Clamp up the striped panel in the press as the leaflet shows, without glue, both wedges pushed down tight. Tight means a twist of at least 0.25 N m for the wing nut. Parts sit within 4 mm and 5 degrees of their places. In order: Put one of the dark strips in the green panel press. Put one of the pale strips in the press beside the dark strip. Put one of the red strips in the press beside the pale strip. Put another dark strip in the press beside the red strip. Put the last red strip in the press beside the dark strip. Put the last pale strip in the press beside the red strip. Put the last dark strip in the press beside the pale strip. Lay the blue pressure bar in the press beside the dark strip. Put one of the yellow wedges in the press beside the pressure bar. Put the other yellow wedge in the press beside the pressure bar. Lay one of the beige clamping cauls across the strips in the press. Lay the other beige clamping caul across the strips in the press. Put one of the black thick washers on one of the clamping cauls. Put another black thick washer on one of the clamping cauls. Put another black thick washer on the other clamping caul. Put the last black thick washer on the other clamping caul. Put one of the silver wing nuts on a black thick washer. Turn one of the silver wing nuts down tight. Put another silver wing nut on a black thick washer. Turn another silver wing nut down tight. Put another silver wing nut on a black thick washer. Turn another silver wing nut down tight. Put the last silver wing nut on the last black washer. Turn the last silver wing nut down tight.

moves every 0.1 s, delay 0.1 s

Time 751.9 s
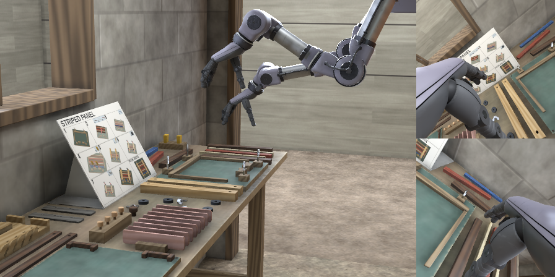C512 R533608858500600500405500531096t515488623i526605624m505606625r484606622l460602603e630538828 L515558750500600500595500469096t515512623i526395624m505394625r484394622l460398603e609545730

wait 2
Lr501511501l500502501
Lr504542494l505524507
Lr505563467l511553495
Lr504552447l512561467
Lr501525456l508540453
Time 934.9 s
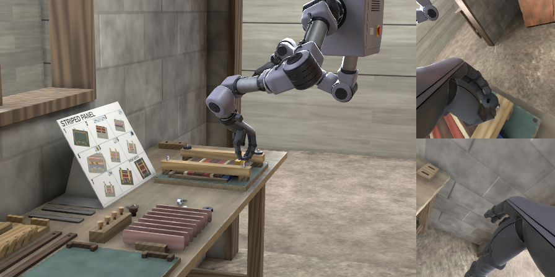C512 R565589965500600500412500547096t515488623i526605624m505606625r484606622l460602603e648582921 L534622777499600500426499433022t514472624i522434625m505436625r488457556l472460551e572544717

L500504500
L500504500
L500504500
hold
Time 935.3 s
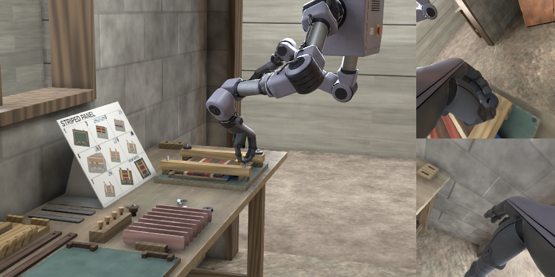C512 R565589965500600500412500547096t515488623i526605624m505606625r484606622l460602603e648582921 L534624777499600500426499433022t514472624i522434625m505436625r488457556l472460551e574547719

hold
L499500500
hold
L500501500
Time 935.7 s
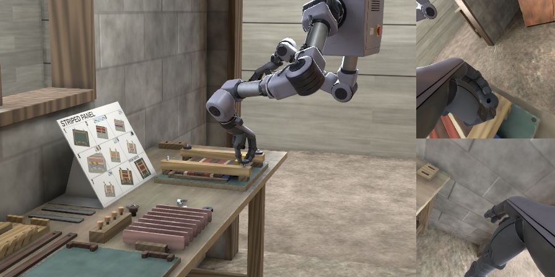C512 R565589965500600500412500547096t515488623i526605624m505606625r484606622l460602603e648582921 L534625777499600500426499433022t514472624i522434625m505436625r488457556l472460551e574548719

L500504500
L500508500
L501508501
L501506500
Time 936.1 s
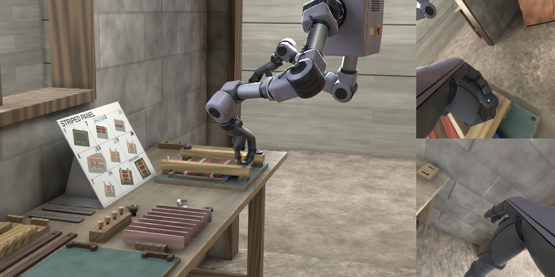C512 R565589965500600500412500547096t515488623i526605624m505606625r484606622l460602603e648582921 L534626777499600500426499433022t514472624i522434625m505436625r488457556l472460551e576551721

L500504500
hold
hold
hold
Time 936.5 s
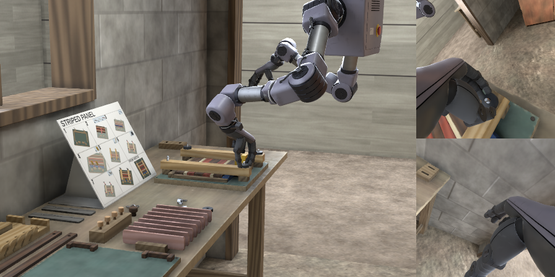C512 R565589965500600500412500547096t515488623i526605624m505606625r484606622l460602603e648582921 L534628778499600500426499433022t514472624i522434625m505436625r488457556l472460551e577553722

Lt502489498i500506499m500505499
Lt501500500i500501500m500501500
Lt500501500i500499500m500499500
hold
Lt500500499i500499500m500499500
Li500498500m500499500
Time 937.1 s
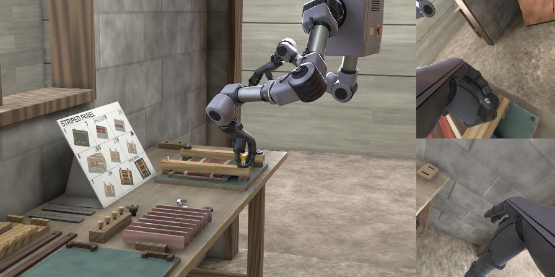C512 R565589965500600500412500547096t515488623i526605624m505606625r484606622l460602603e648582921 L534628778499600500426499433026t515475625i522432625m505435625r488457556l472460551e577553722

Lt500504500i501494500m500494500
Lt500507500i501490500m500490500r500502505l500501504
Lt500506500i501490500m500492500r500501505l501503505
Li501493500r500501505l501502506
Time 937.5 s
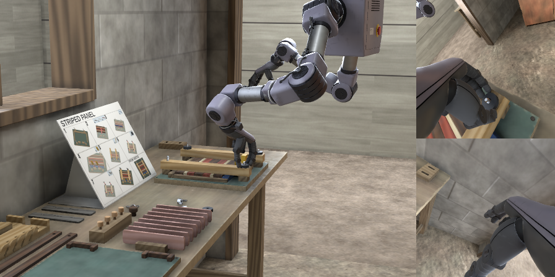C512 R565589965500600500412500547096t515488623i526605624m505606625r484606622l460602603e648582921 L534628778499600500426499433034t514478624i523427625m505430625r488458557l472460552e577553722

Li500500501r500501506l500501504
Lt501500500i500504500l500500503
L499494500l500500502
L499485500
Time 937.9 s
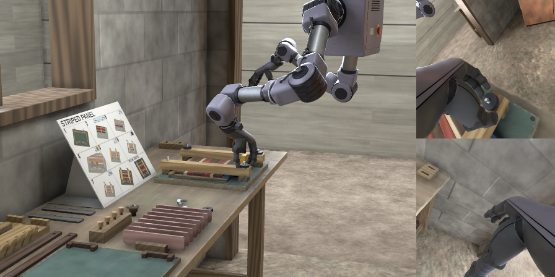C512 R565589965500600500412500547096t515488623i526605624m505606625r484606622l460602603e648582921 L534628778499600500426499433042t515481624i523423626m505425625r489460564l473462558e577553722

L500479499r500500501l500500501
L500478499
L500483500
hold
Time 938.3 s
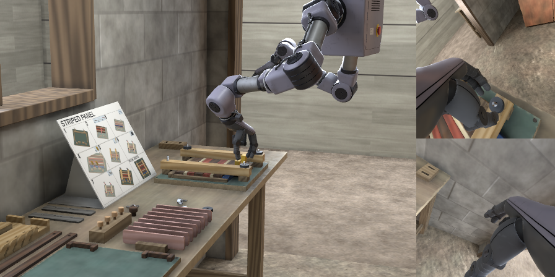C512 R565589965500600500412500547096t515488623i526605624m505606625r484606622l460602603e648582921 L534620777499600499426499433041t515481624i523425625m505425625r489460566l473462559e571541716

hold
hold
L500500500
B500503500
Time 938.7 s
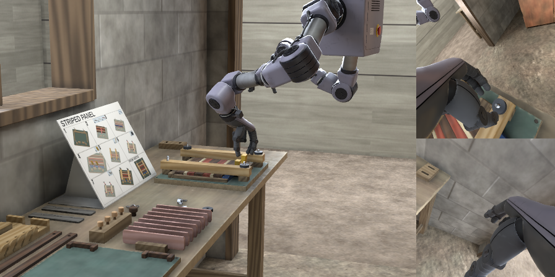C512 R565589965500600500412500547096t515488623i526605624m505606625r484606622l460602603e648582921 L534618778499600500426499433041t515481624i523425625m505425625r489460566l473462559e569538715

B499511500
B499523500
B498536500
B497546500
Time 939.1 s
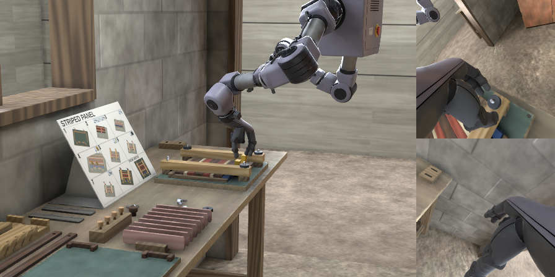C512 R562589959500600500412500547096t515488623i526605624m505606625r484606622l460602603e646582917 L531619772499600500426499433041t515481624i523425625m505425625r489460566l473462559e567538711

B497554500
B496560500
B496563500
B496564500
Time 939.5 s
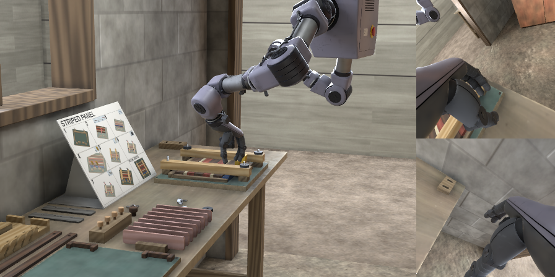C512 R552589937500600500412500547096t515488623i526605624m505606625r484606622l460602603e637582896 L521618749499600500426499433041t515481624i523425625m505425625r489460566l473462559e558538690

B497562500
B497556500
B497549500
B497540500
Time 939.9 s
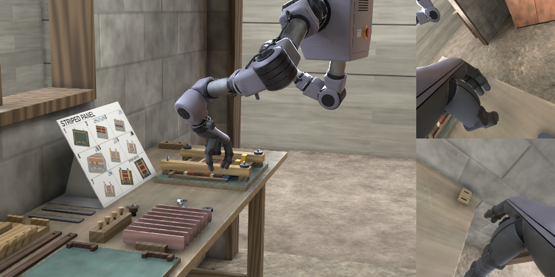C512 R541589912500600500412500547096t515488623i526605624m505606625r484606622l460602603e625582871 L510618725499600500426499433041t515481624i523425625m505425625r489460566l473462559e546538665

B498530500
B499517500
hold
hold
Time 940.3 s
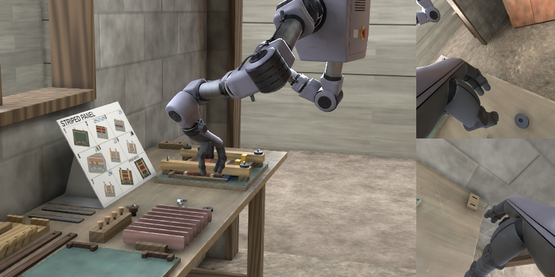C512 R536589902500600500412500547096t515488623i526605624m505606625r484606622l460602603e619582859 L505618714499600500426499433041t515481624i523425625m505425625r489460566l473462559e541538653

hold
hold
hold
hold
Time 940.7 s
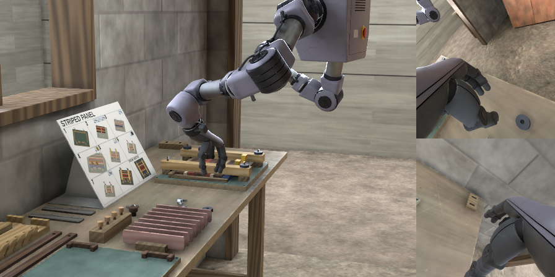C512 R536589903500600500412500547096t515488623i526605624m505606625r484606622l460602603e620582859 L506618715499600500426499433041t515481624i523425625m505425625r489460566l473462559e541538653

L490502492500514500500
L481507485500527500500
L486521491500520499500
L496534498
